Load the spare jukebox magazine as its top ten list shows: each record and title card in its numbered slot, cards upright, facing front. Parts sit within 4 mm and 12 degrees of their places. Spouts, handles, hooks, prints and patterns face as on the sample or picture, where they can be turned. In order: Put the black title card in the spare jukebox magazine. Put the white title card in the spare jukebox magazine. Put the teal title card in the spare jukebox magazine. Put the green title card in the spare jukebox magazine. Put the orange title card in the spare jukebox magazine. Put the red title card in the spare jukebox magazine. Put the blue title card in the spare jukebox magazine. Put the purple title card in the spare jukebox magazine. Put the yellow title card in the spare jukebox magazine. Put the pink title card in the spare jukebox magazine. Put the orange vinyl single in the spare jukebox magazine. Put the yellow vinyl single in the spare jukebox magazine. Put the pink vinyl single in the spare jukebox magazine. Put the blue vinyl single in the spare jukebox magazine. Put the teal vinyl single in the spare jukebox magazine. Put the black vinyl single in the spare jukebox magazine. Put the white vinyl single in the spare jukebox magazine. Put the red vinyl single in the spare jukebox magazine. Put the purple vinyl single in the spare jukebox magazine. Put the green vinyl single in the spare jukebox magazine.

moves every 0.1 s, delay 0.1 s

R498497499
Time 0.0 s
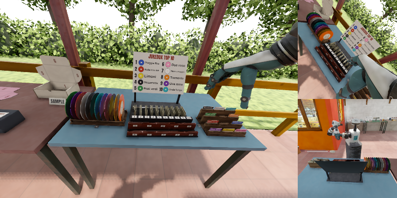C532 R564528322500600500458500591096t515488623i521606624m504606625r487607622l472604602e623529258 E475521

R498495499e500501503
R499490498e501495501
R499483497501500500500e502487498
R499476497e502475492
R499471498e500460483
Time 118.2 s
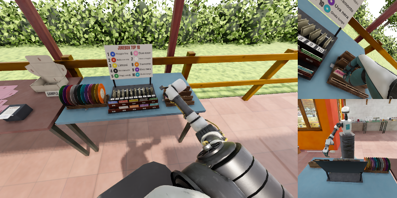C544 R543633405506600508499492600000t515540624i524552626m507553625r490543556l478542551e574607305 E468543

R438499492500504498500
R438499493500504497500
R437499493500504497500
R438499493500504498500
R439499492500503498500
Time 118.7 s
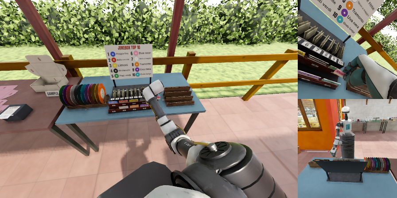C544 R514633402510599507506493600000t515540624i524552626m507553625r490543556l478542551e537617305 E468543

R439499492500503498500
R439499492501504498500
R440499493501504498500
R448499494501503499500
R463498495500502499500
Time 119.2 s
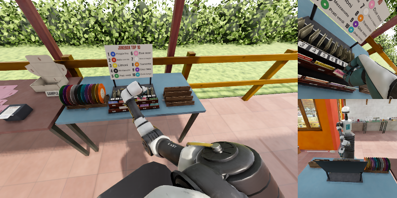C544 R485634399514599506512492599000t515540624i524552626m507553625r490543556l478542551e509613302 E468543

R479498496
R491498498
hold
hold
hold
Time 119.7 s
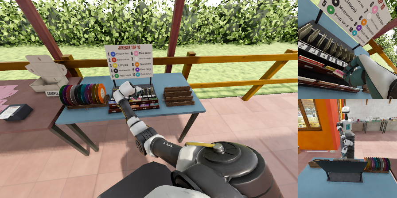C544 R478634398514599506513492599000t515540624i524552626m507553625r490543556l478542550e501609301 E468543

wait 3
R501498499
Ri498493497m499494497
hold
hold
B500500501
B500500510
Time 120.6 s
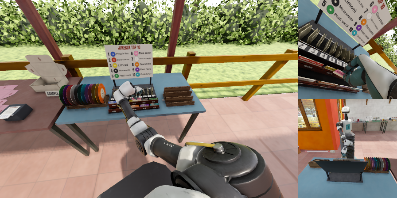C544 R478634398514599506513492599000t515540624i524551626m506553625r490543556l478542550e501609301 E468543

B501500526
B501500544
B501500558
B501500565
B502500564
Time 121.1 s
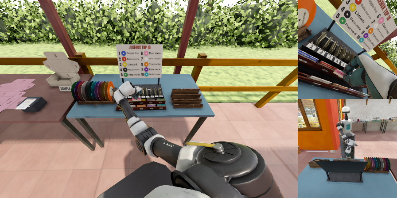C544 R478634398514599506513492599000t515540624i524551626m506553625r490543556l478542550e501609301 E468543

B502500557
B501500544
B500500527
hold
hold
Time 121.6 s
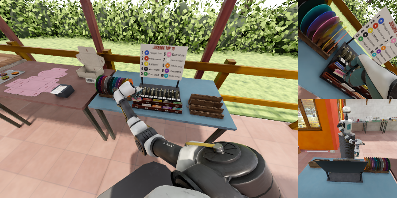C544 R478634398514599506513492599000t515540624i524551626m506553625r490543556l478542550e502609301 E469543

hold
hold
hold
hold
hold
R500501499501502499500
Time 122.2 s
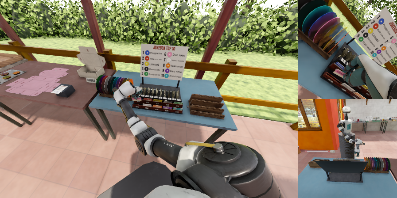C544 R478634398514599506513492599000t515540624i524551626m506553625r490543556l478542550e501609301 E468543

R501506499502505499500
R501519500503506499500
R501528500503506499500
R501528499
R501519499
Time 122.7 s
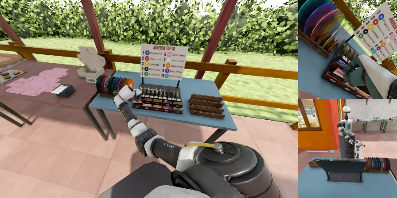C544 R478642399516598508520489597000t515540624i524551626m506553625r490543556l478542550e501610300 E468543

R500508499
hold
hold
Rt504511497i497492497
hold
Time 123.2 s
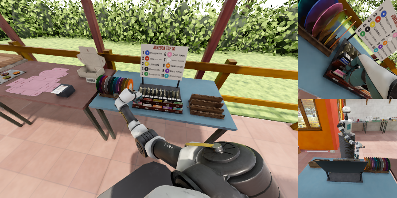C544 R479646399516598508521488597000t515540624i524551626m506553625r490543556l478542550e502611300 E468543

hold
hold
R500499499
R500501499500499501500
R500503500
R500504500
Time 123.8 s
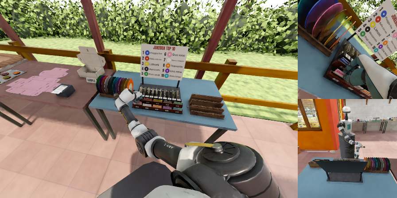C544 R478646399516598508520488597000t515540625i523552626m506553625r490543556l478542550e502611300 E468543

R498504500501500501500
R498504499501500503500
R500506498501500508500
R504510497501500511500t503511496i499493497
R504509497501500509500
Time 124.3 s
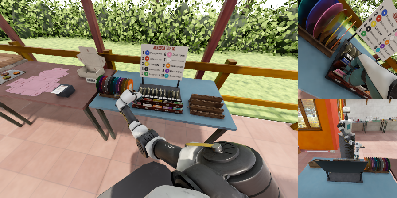C544 R478648400511599510520488597000t516539625i523551626m506552625r490543556l478542550e504612300 E468543

R502503499
Rt500512496
hold
hold
R500498498506500499500t500506498i499497499m500498499
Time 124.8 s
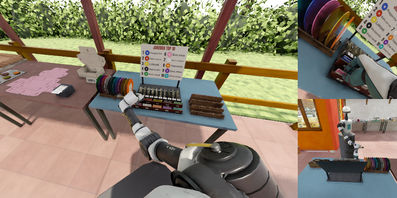C544 R478651399503599510521489597000t516539625i524551625m506552625r490543556l478542550e506614298 E468543

R500499497510500498500t501500500i500499500m500499500
R499500497509500498500t500498500i500502500m500502500
R499499498t500496500i500504500m500504500
Ri500505500m500505500
Ri500505500
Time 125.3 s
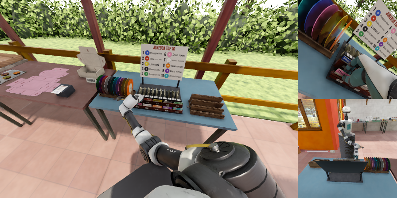C544 R478651399505598520521479596003t516536625i524553625m506554625r490543556l478542550e507617294 E468543

Rt499500500r500499502l500499501
Ri500502500m500501500r500498506l501498505
R500493499r500499505l501497505
R500484499i500501500r500497504l501498505
R499474499r500498503l500499504
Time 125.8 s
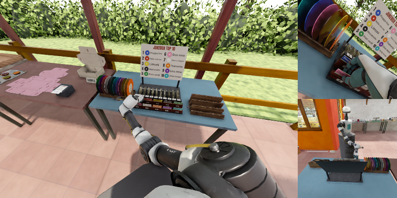C544 R479651399505598520521479596008t515535625i524558625m506558625r490541561l479540555e507617294 E468543

R499468499r500499503l500500503
R499464499r500500502
R499462500501499499500r500500502l500500501
R496461503501495498500r500501502
R493460508501489496500
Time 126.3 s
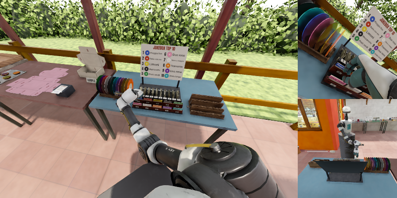C544 R478636399505598521521479596009t515535625i524558625m506558625r490539565l478539559e505615296 E468543

R489457513502485495500
R488457516502483495500
R487458516503482495500
R488459515503482494500
R489465512502484495500
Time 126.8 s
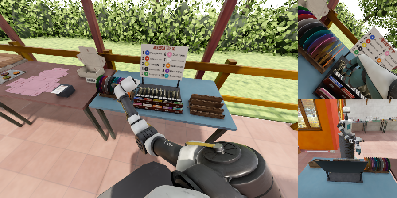C544 R474617406507597525496476597009t515535625i524558625m506558625r490540566l478539559e502608303 E468543

R492473509501489497500
R495484505501494498500
R498492501
R499497499501499500500
R500498498
